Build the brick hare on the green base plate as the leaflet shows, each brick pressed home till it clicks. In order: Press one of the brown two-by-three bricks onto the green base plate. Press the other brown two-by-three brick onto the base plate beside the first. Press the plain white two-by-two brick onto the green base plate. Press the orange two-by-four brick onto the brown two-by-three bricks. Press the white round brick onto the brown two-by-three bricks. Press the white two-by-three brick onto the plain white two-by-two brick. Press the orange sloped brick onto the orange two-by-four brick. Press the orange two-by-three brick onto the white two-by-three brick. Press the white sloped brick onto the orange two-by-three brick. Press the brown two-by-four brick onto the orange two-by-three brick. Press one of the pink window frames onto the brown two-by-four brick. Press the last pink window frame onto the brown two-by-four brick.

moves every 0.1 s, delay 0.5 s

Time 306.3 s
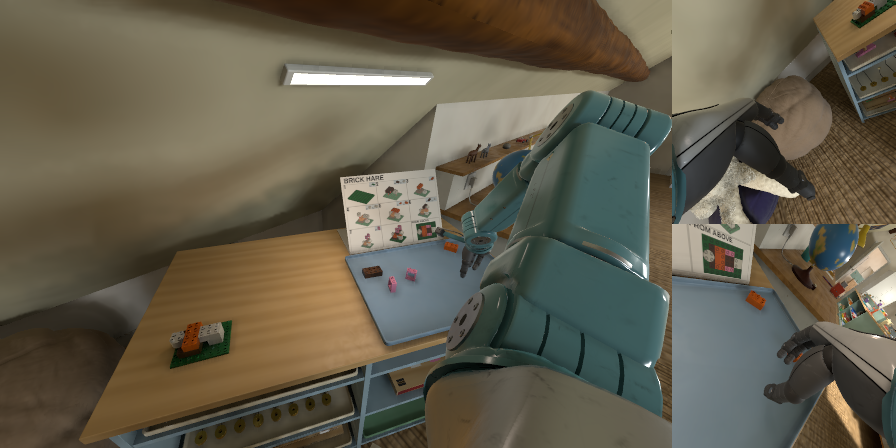C530 R606621387500600499578501563046t515517624i524577626m507577625e583516327 L377593184500600500562500422096t515512623i521394624m504394625e433576116 E445530

R506511502
hold
R500503500
hold
hold
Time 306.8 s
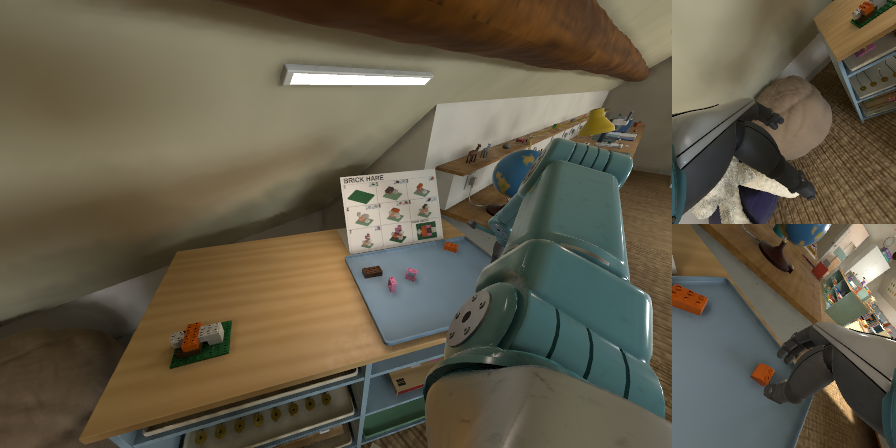C530 R633623394499600500588501548046t515517624i524577626m507577625e586530330 L377593184500600500562500422096t515512623i521394624m504394625e433576116 E445530

hold
R500506501t500502500i500499500m500499500
R500513501t500508499i500496499m500496499
R500518501t500502500i500499500m500499500
R500518500t500508499i500495500m500496500
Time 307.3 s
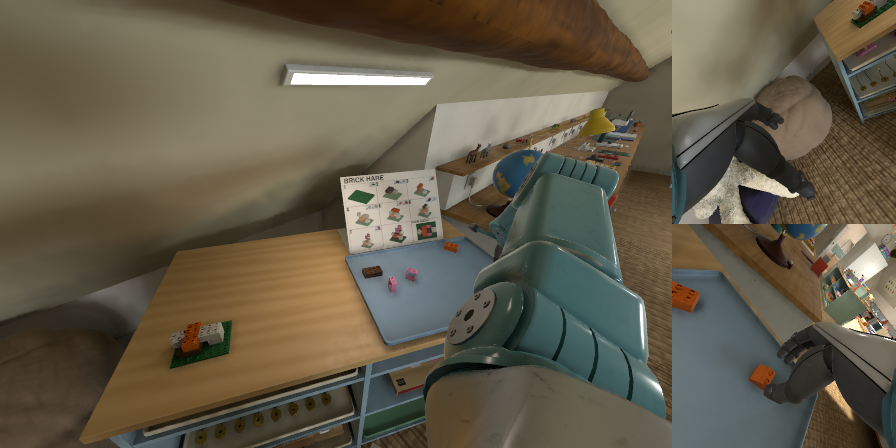C530 R635626394500600499588500547046t515517624i524577626m507577625e586534331 L377593184500600500563500422096t515512623i521394624m504394625e433576116 E445530

R500514500t500498500i500499500m500500501
R500510500
R500505500m500501500
hold
hold
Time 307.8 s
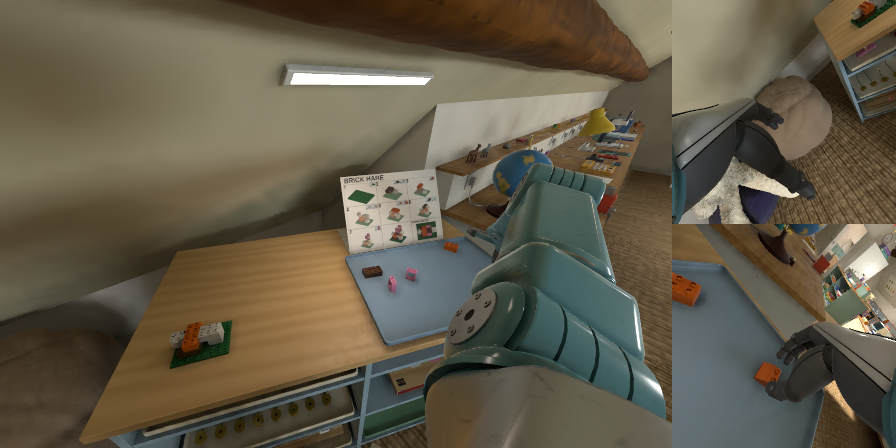C530 R635632394500600499588501547039t515521624i524575625m506575625e585538332 L377593184500600500562500422096t515512623i521394624m504394625e433576116 E445530

Ri500501500
hold
Rt500505500i500496500m500495500
hold
Rm500495500
Rt500503500i500496500m500495500
Rt500503500i500496500m500495500
Rt500498500i500496500m500501500
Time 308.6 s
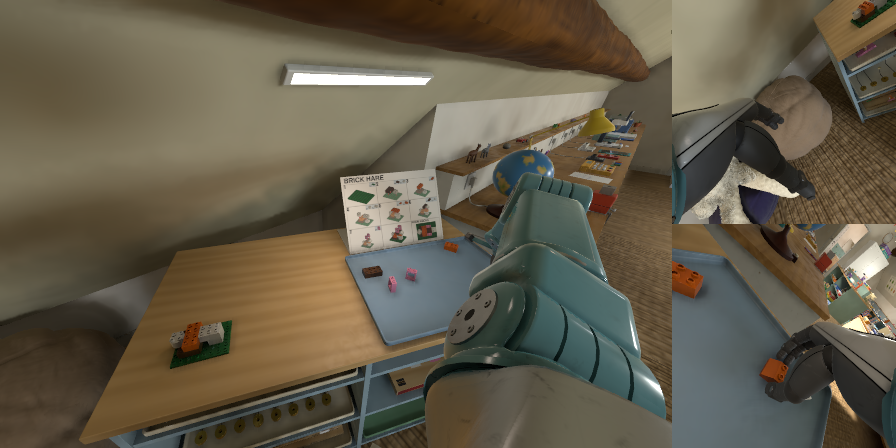C530 R635635394500600500588500547040t515519624i524574625m507574625e584542334 L377593184500600500562500422096t515512623i521394624m504394625e433576116 E445530

Rt500504499i500499500m500497499
Rt501518496i499494499m499492497
Rt503530490i498488496m499486494
Rt503532488i498485495m499484493
Rt503532488i498484495m500483493
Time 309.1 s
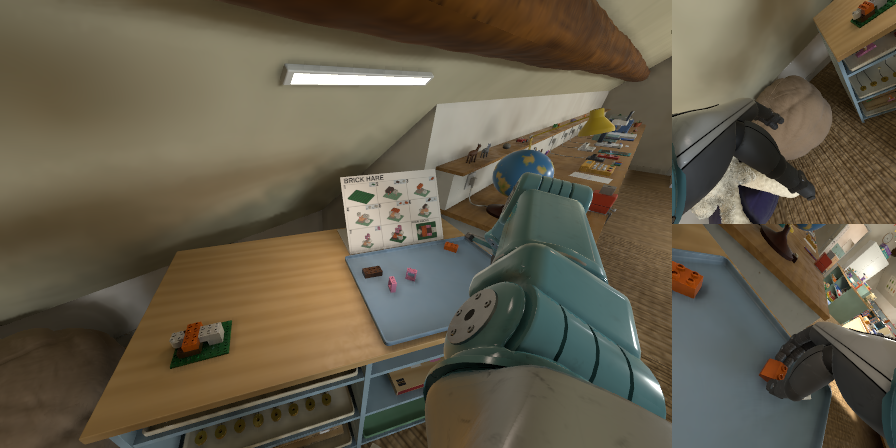C530 R635635394500600500588500547029t515524624i524568625m507567626e584542334 L377593184500600500563500422096t515512623i521394624m504394625e433576116 E445530

hold
Ri498484495
hold
hold
R500493500
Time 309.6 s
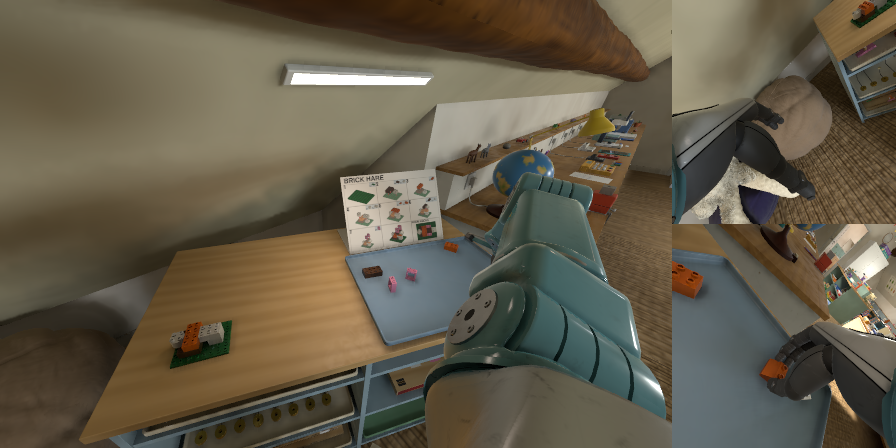C530 R635635394500600500588500547026t515527624i524567625m506567625e584542334 L377593184500600500563500422096t515512623i521394624m504394625e433576116 E445530

R500485500
R498474500
R493467499501499500500
R479470497500497500500
R463478496500494500500
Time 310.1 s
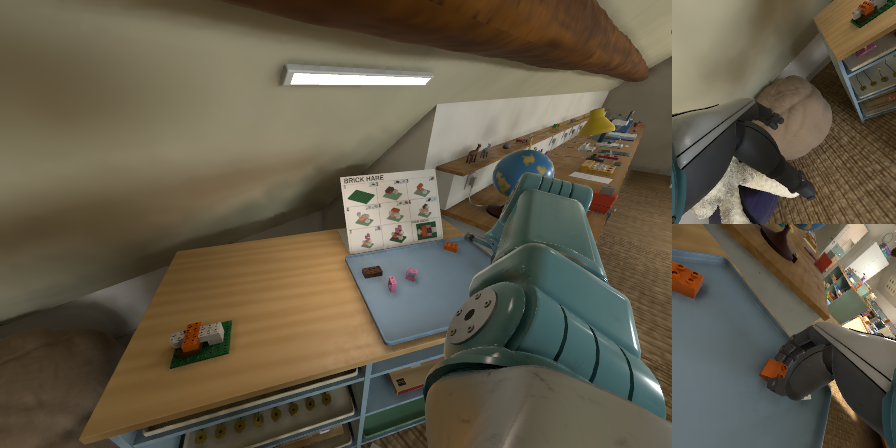C530 R635635394500600500588500547025t515526624i524567625m507567625e584542334 L377593184500600500563500422096t515512623i521394624m504394625e433576116 E445530

R447489495500491500500e489466496
R437496493500489500500e489471496
R432499492500488501500
R432499491500488501500
R433500490500488501500
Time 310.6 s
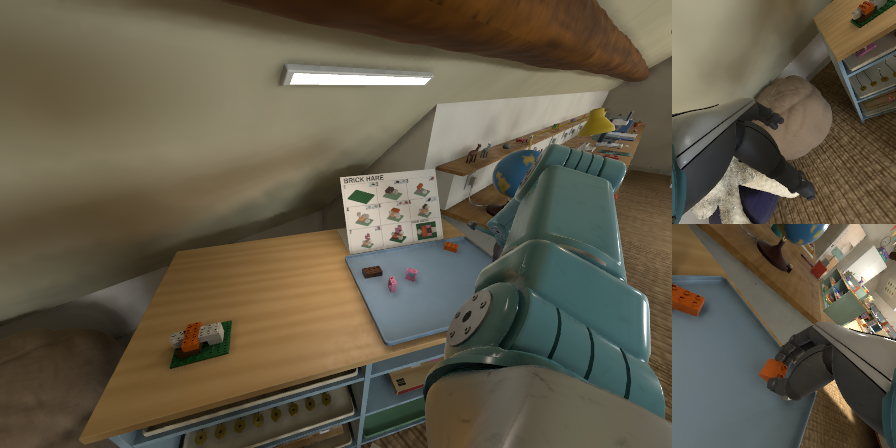C530 R631623394500600500587500549025t515526624i524567625m507567625e585529331 L377593184500600500563500422096t515512623i521394624m504394625e433576116 E445530

R433500490499488500500
R433500491499488500500
R433500490500488501500
R434500489500488501500
R434499488500488500500
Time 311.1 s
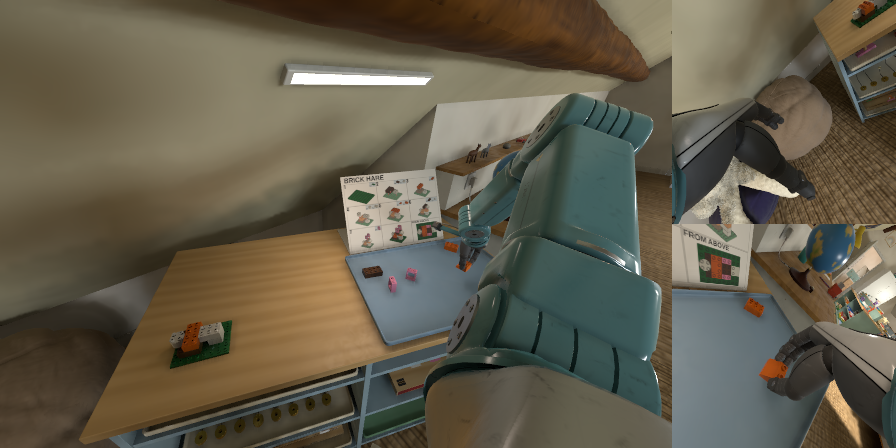C530 R600619390501600501576499565025t515526624i524567625m507567625e581515328 L377593184500600500563500422096t515512623i521394624m504394625e433575116 E445530

R434500487500488500500
R434500487500488501500
R434500486499488501500
R434500485499488500500
R434500484500487500500
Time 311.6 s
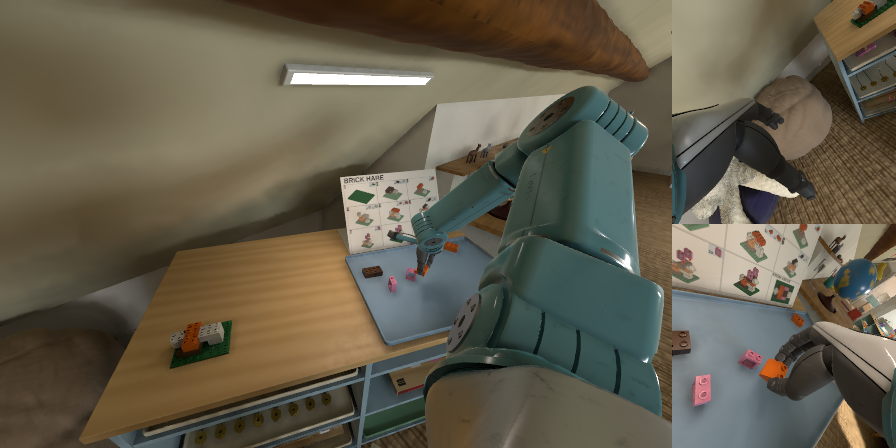C530 R565619385501600501561499579025t515526624i524567625m507567625e580515329 L377593184500600500563500422096t515512623i521394624m504394625e433576116 E445530

R435500484500488501500
R436499483500488501500
R436500482500488500500
R435500481500488500500e453571501
R434500480500488500500e445551501
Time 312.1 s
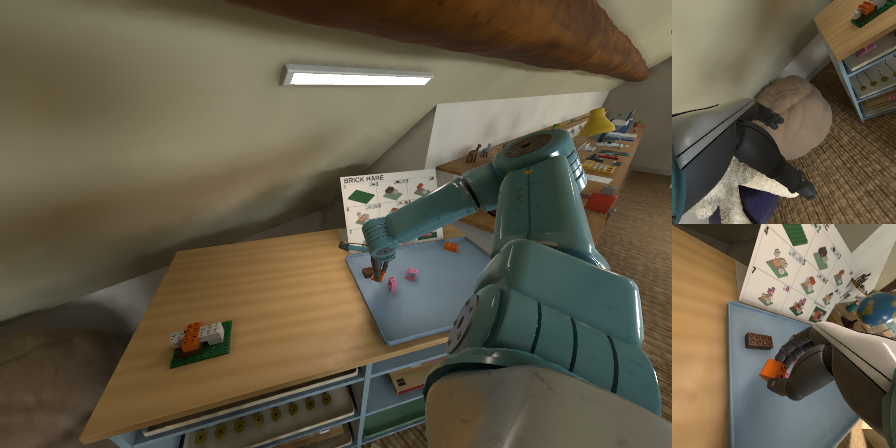C530 R530618378501600500542499591025t515526624i524567625m507567625e578530337 L377593184500600500563500422096t515512623i521394624m504394625e433576116 E445530

R434499479501488500500
R435499478501488500500
R436500477500488501500
R436500477500488501500
R437499476500488501500
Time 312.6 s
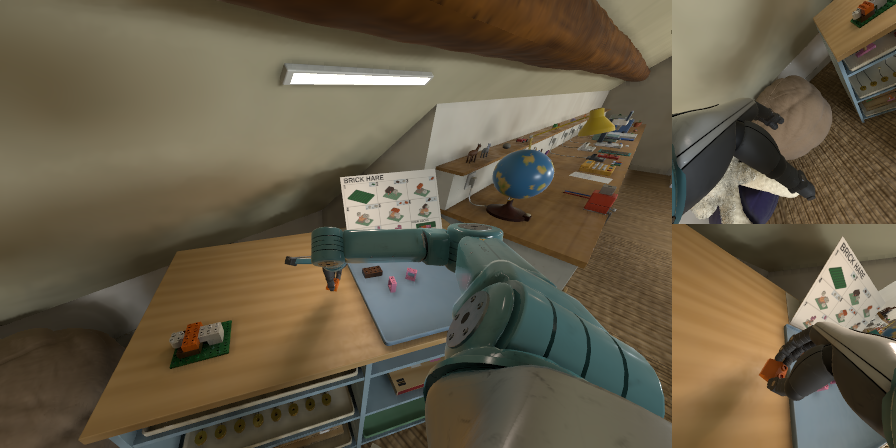C530 R497618368500600500522500598025t515526624i524567625m507567625e565571340 L377593184500600500563500422096t515512623i521394624m504394625e433575116 E445530

R437499476500488500500e447502490
R437500476500488500500
R437500476500488501500
R438500475500488501500
R441501476500488501500
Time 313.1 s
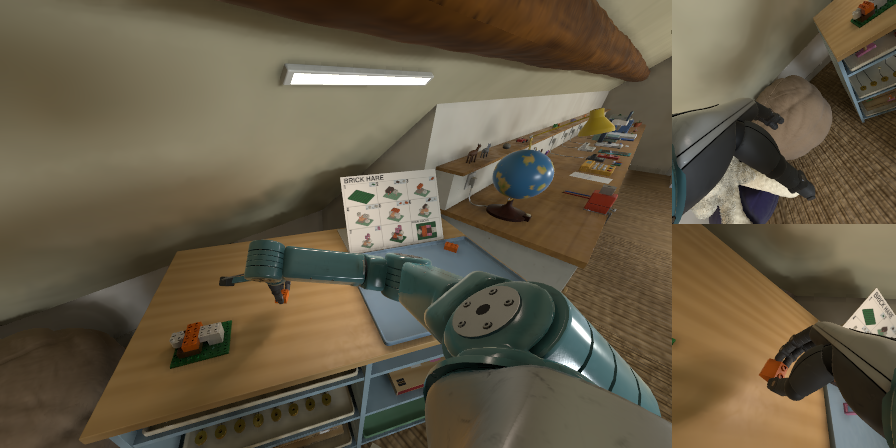C530 R463618357500600501500499600025t515526624i524567625m507567625e534585338 L377593184500600500563500422096t515512623i521394624m504394625e433575116 E445530

R451506480501490501500
R465511485500493501500
R481512492
R493511497500499501500t504532488m498483494
R499507500
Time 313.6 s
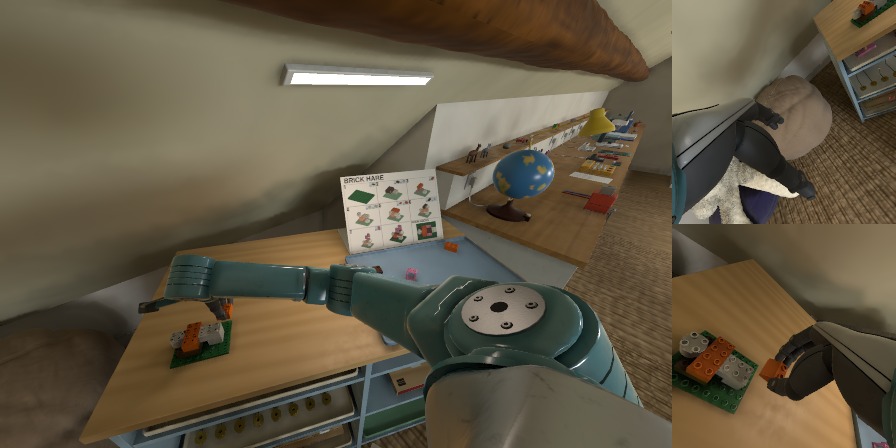C530 R430617344501600501479500598025t515526624i524567625m507567625e507585330 L377593184500600500563500422096t515512623i521394624m504394625e433575116 E445530

hold
hold
hold
hold
R500503500
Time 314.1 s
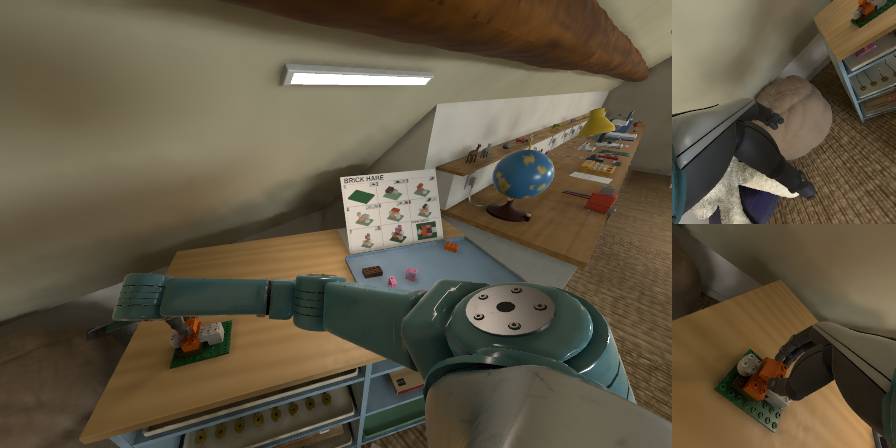C530 R414622338500600501469499595025t515526624i524567625m507567625e495583322 L377593184500600500562500422096t515512623i521394624m504394625e433576116 E445530

R500506500500499499500
R500506500e500498501
R500504500
hold
hold
hold
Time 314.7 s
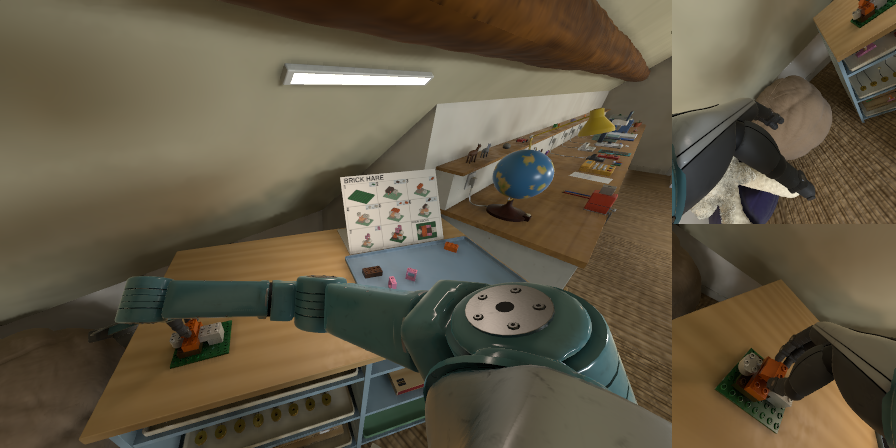C530 R414623338500600501469499595025t516526624i524567625m506566625e495584322 L377593184500600500563500422096t515512623i521394624m504394625e433576116 E445530

hold
hold
R500503500
R500505500
R500507500
R500510500
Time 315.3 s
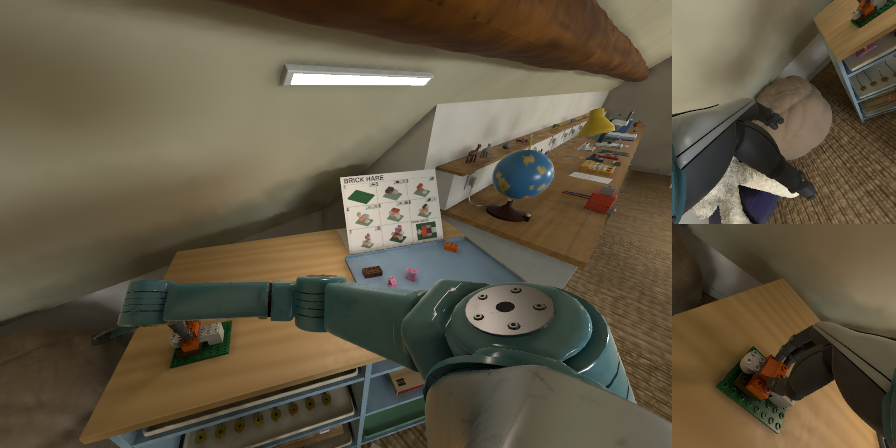C530 R414624338501600501468499595025t516526624i524567625m506566625e495584322 L377594184500600500563500422096t515512623i521394624m504394625e433576116 E445530

R500511500
R500511500
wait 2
R500508500
R501505500
R500504500
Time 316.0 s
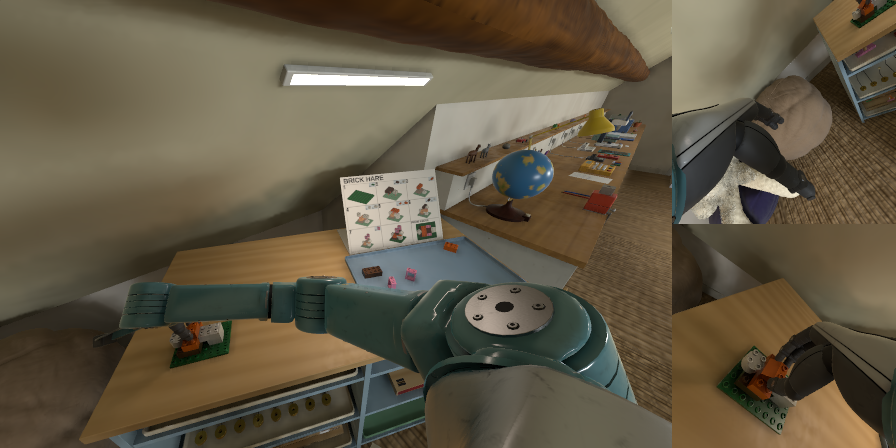C530 R414626338500600502468499595025t516526624i524567625m506566625e495584322 L376594185500600500562500422096t515512623i521394624m504394625e433576116 E445530

R500502500
hold
hold
hold
R500502500t501517495i499492498m500492497
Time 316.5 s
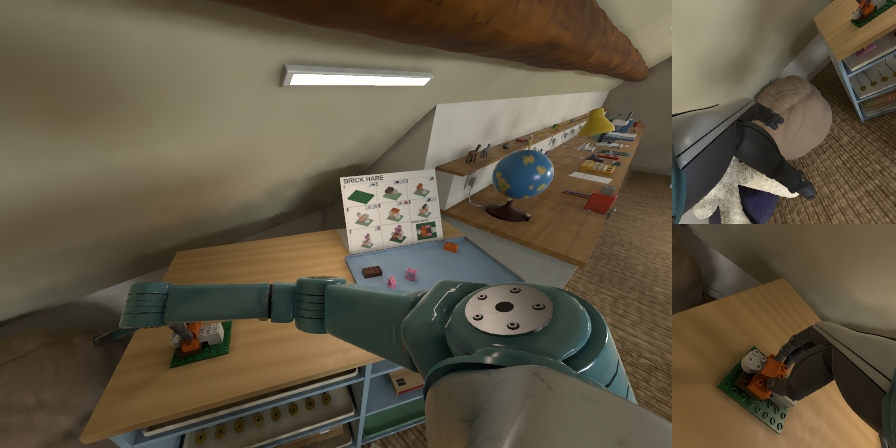C530 R414625338500600501468499595025t516526624i524567625m506566625e495584322 L377594184500600500563500422096t515512623i521394624m504394625e433576116 E445530

R500501500t500499500i500499500m500499500
Ri500501500m500501500
R500499500t500499500i500502500m500501500
R500492500t500499500i500502500m500502500
R500485500t500498500i500503500m500503500
R500479500t500492500i500508500m500509500
R500480500
R500487500t500495500
R500495500
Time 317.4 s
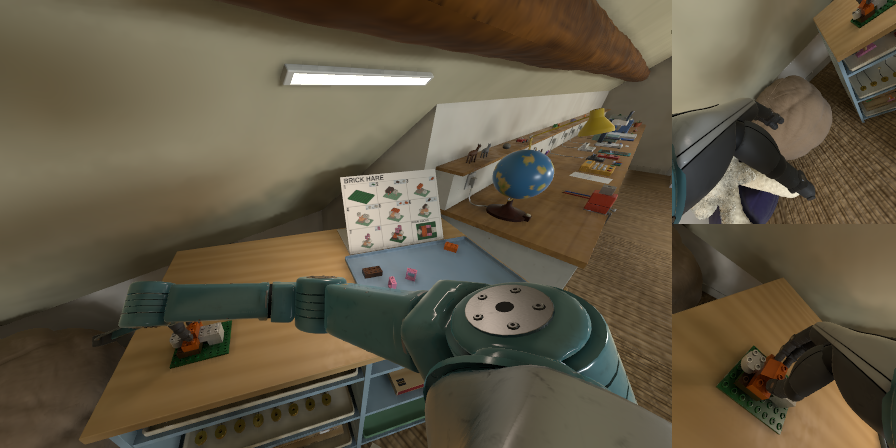C530 R414625338501600501468499595030t516523624i524569625m506568626e495584322 L377593184500600500562500422096t515512623i521394624m504394625e433576116 E445530

hold
hold
hold
B501495495
B504483482
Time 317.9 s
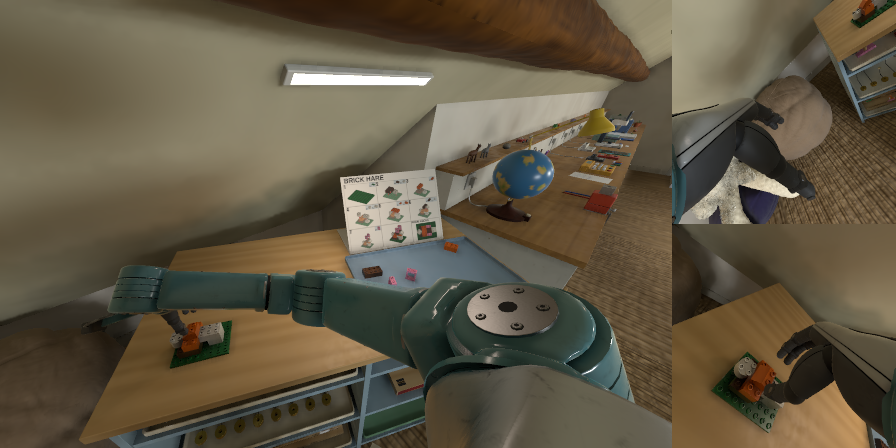C530 R414617338500600501468499595046t516516624i524577625m506577626e494581323 L377593184500600500562500422096t515512623i521394624m504394625e433576116 E445530

B507468466
B509457454
B509455451
B508461458
B506474472
hold
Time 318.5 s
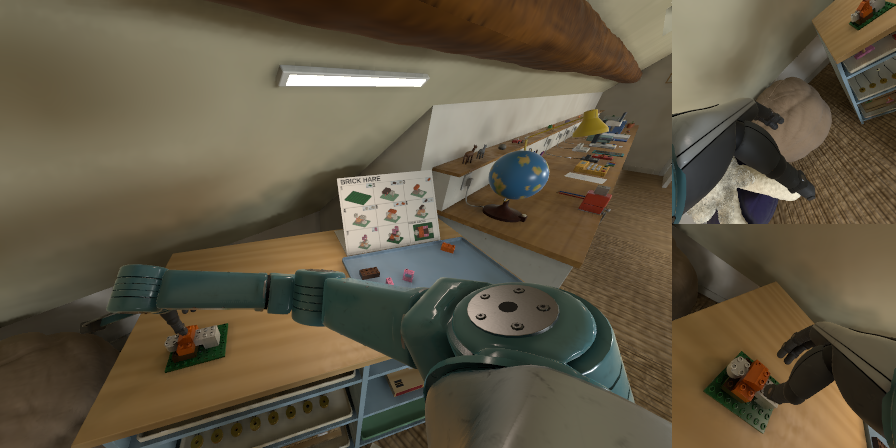C530 R414616338501600502468499595046t516516624i524577625m506577626e494581324 L377594185500600501562500422096t515512623i521394624m504394625e434576117 E445530

hold
hold
hold
hold
hold
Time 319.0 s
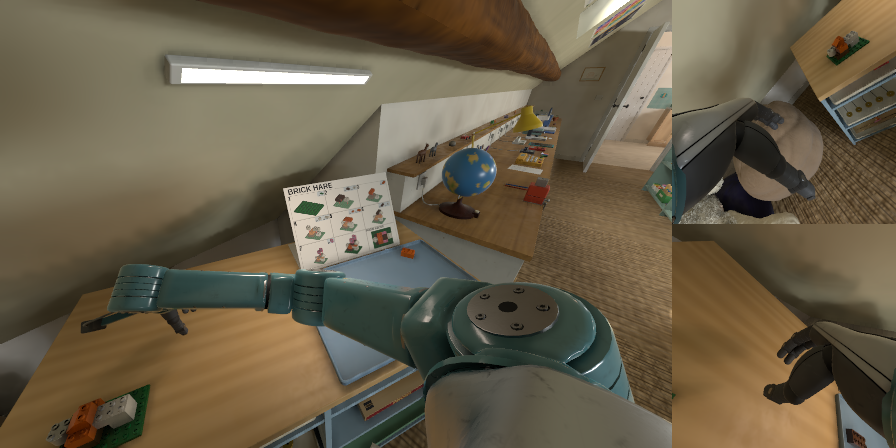C530 R414617338500600501468499595046t516516624i524577625m506577626e494581322 L377593184500600500563500422096t515512623i521394624m504394625e433575115 E445530

hold
hold
R508500505500501500500
R518500510500502500500
R534501520500505500500
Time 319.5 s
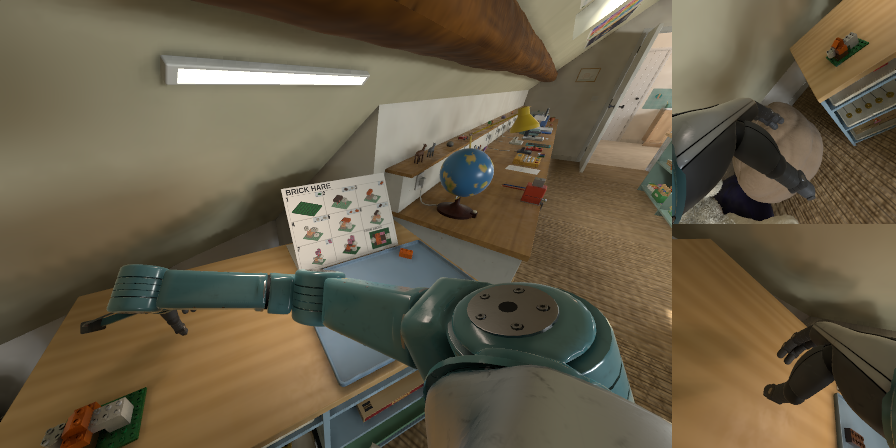C530 R414617338501600501468499595046t516516624i524577625m506577626e494581323 L377593184500600500562500422096t515512623i521394624m504394625e433576116 E445530

R546502527500506500500
R554502531500507500500
R557502532499508500500e550502522
R558502534499508500500e552497520
R558502534500508499500e553495517
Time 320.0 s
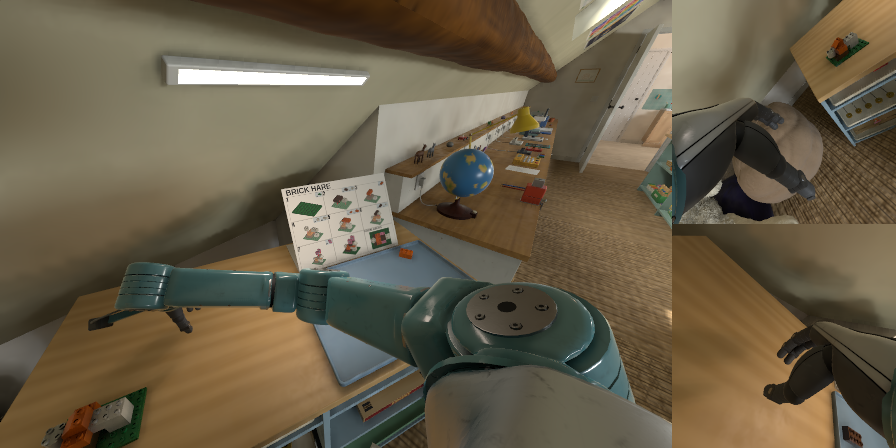C530 R418617340501600501469499595046t516516624i524577625m506577626e497582325 L377594184500600500562500422096t515512623i521394624m504394625e433576116 E445530

R558502534500508499500e552493513
R558502533500508500500e553489511
R558501533500508500500
R558501533500508499500
R558502534499508500500
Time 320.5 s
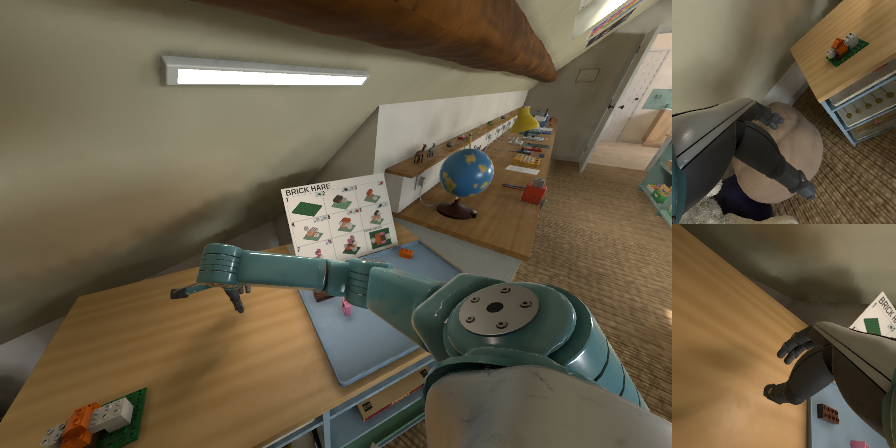C530 R445618356500600501481499598046t516516624i524577625m506577626e521585336 L377594184500600500562500422096t515512623i521394624m504394625e433576116 E445530

R558502534499508500500
R558501534500508500500
R558501533500508500500
R558502533500508500500
R558502534500508500500
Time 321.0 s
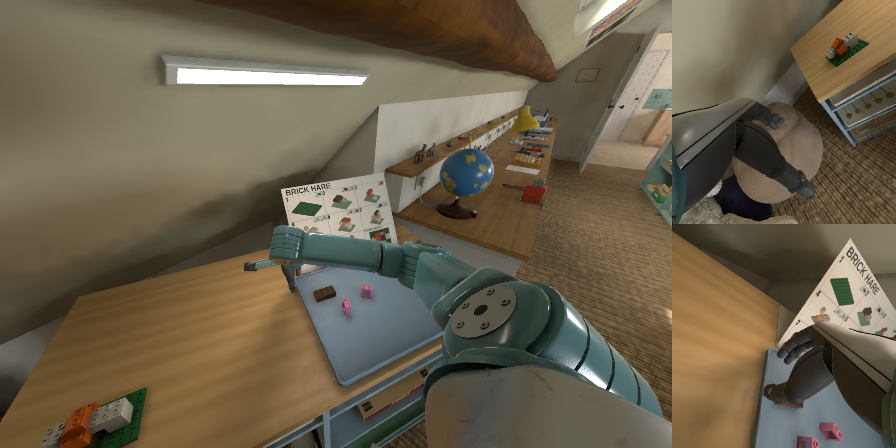C530 R475618373500600501495499600046t516516624i524577625m506577626e549578341 L377593184500600500562500422096t515512623i521394624m504394625e433576116 E445530

R558501534500508500500
R558501534500508499500
R558501533500508499500e506466495
R558502533500508500500e505479496
R558501534501508500500e503487497
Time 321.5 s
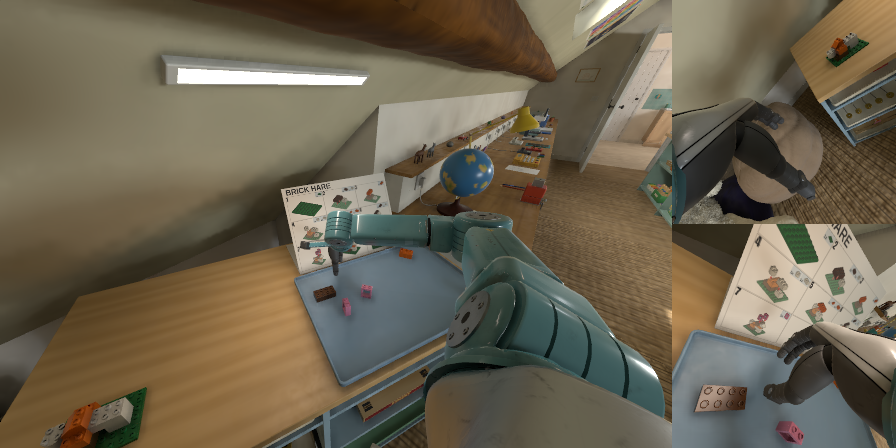C530 R505619390500600500510500600046t516516624i524577625m506577626e571559340 L377593184500600500562500422096t515512623i521394624m504394625e433576116 E445530

R558502533501508500500
R557503533500508500500
R555502532500507500500
R546507526500506500500
R534511519500505499500
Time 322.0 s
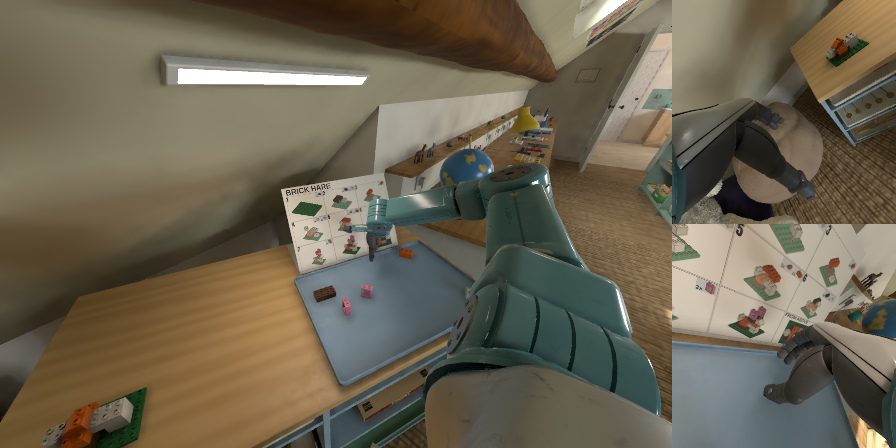C530 R538621410500600500525500597046t516516624i524577625m506577626e577539338 L376594185500600500562500422096t515512623i521394624m504394625e433576116 E445530

R518513511
R507511504
R502506501
R500502500
hold
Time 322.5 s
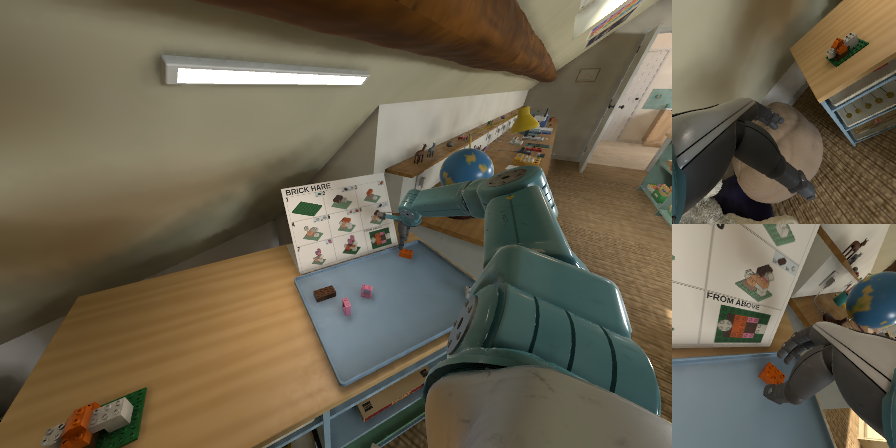C530 R564621425499600500536501593046t516516624i524577625m506577626e577543339 L377593184500600500562500422096t515512623i521394624m504394625e433576116 E445530

hold
hold
R500507500t500502500m500499499
R500514499500501500500t500507500i500497500m500496499
R500518499t500502500i500498500m500497500
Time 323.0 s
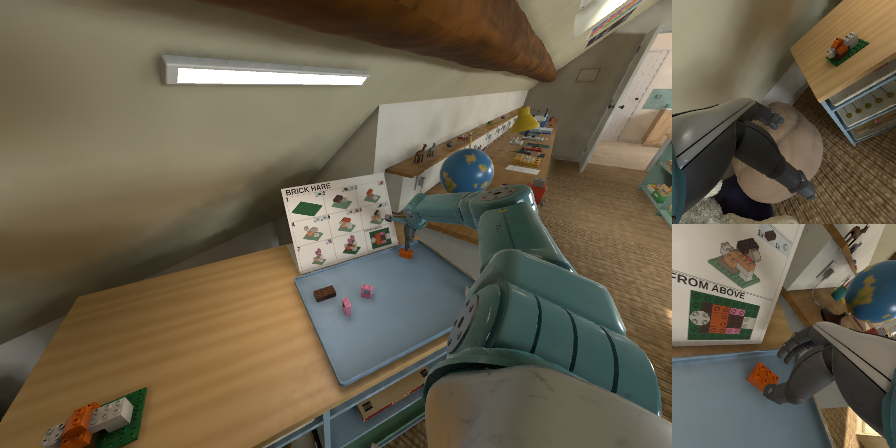C530 R569626427500600500538500592046t516516624i524577625m506577626e576549339 L377593184500600500563500422096t515512623i521394624m504394625e433576116 E445530

R500517500t500505500i500498500m500498500
R500514500t499499500i500499500
R500510500
R500505500
Rt500499500
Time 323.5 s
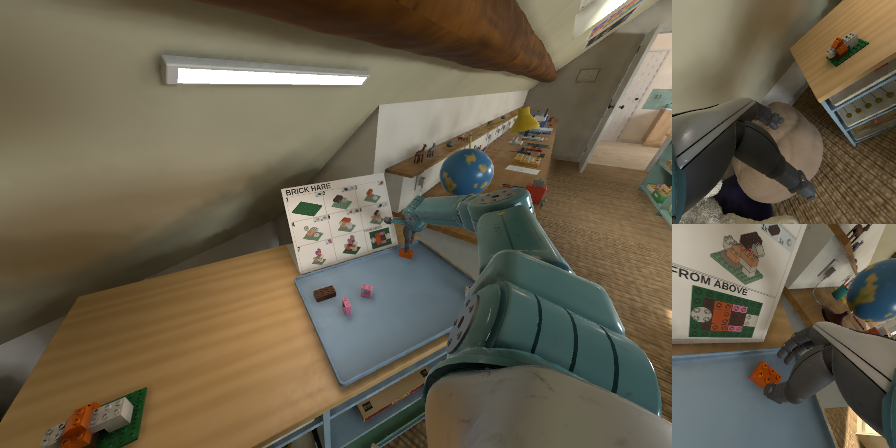C530 R569628427500600500539500592043t516518624i524577625m506576625e575552339 L377593184500600500562500422096t515512623i521394624m504394625e433576116 E445530

hold
hold
Rt500505500i500495500m500495500
hold
Rt500505500i500495500m500495500
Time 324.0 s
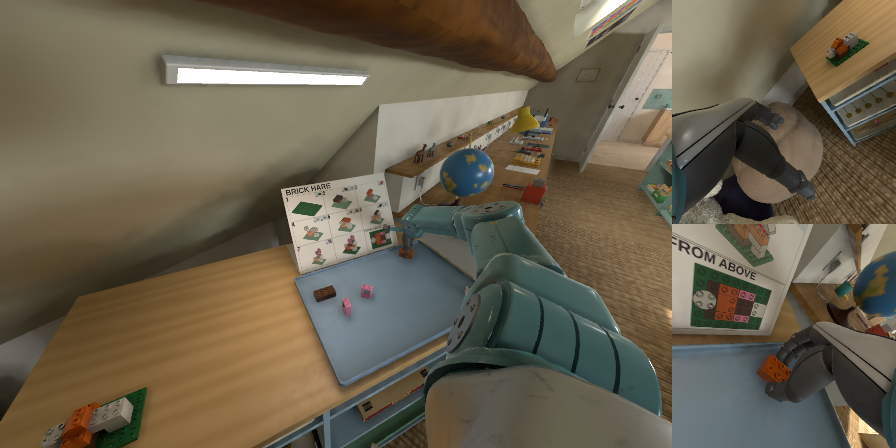C530 R569635427500600500539500592040t515519624i524575625m506574625e574557339 L377593184500600500563500422096t515512623i521394624m504394625e433575116 E445530

Rt500504500i500495500m500495500
Rt500504500i500495500m500495500
Rt500500499i500499500m500499500
Rt501513497i499495499m500495498
Rt502526492i498490497m500490496
Rt503534488i498485495m499485494
Rt503532488m499485493
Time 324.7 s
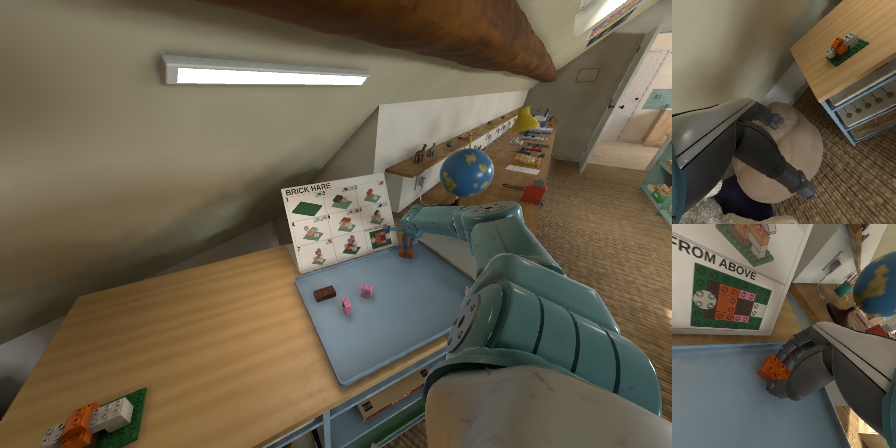C530 R569635427500600500539500592030t515524624i524569625m506569625e574557339 L377593184500600500563500422096t515512623i521394624m504394625e433576116 E445530

Rt503532488i498483495m499483493
hold
hold
hold
R500493500
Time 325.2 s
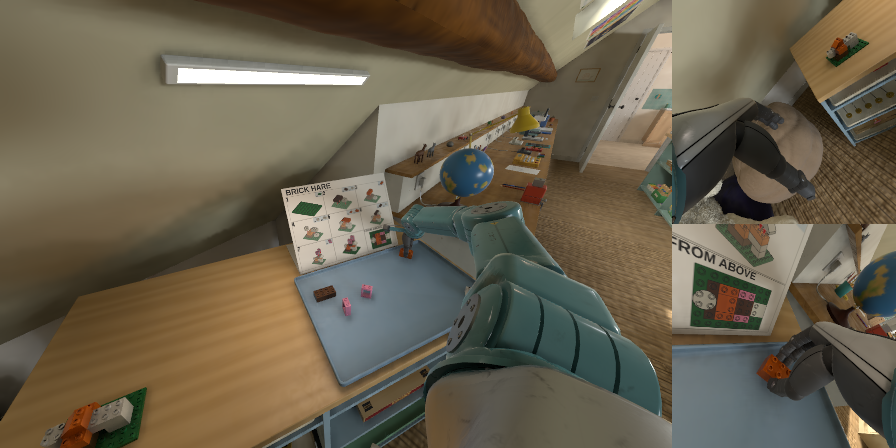C530 R569635427500600500539500592026t515527624i523567625m507567625e574557339 L377593184500600500563500422096t515512623i521394624m504394625e433576116 E445530

R500485500
R498473499500499500500
R494467495500498500500
R482469487500494500500
R470478478500490500500
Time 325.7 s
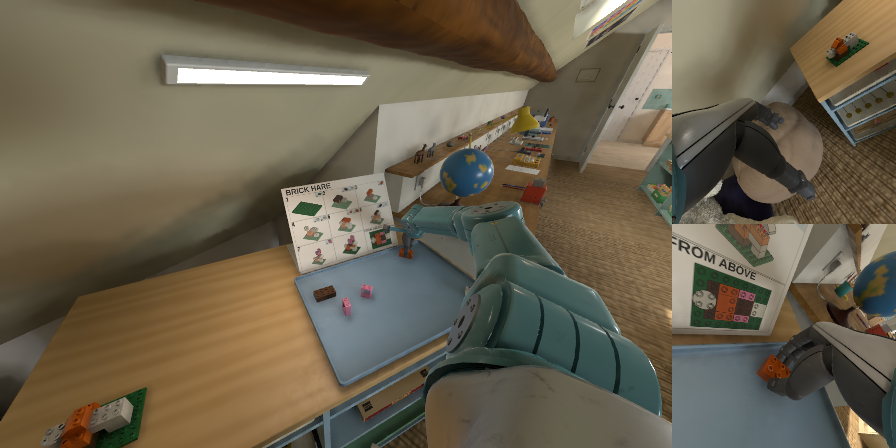C530 R569635427500600500539500592025t515526624i523567625m506567625e574557339 L377593184500600500563500422096t515512623i521394624m504394625e433576116 E445530

R458488468500486500500
R450494461500484501500
R446497458499483501500
R445498459499483501500
R445498460499483500500
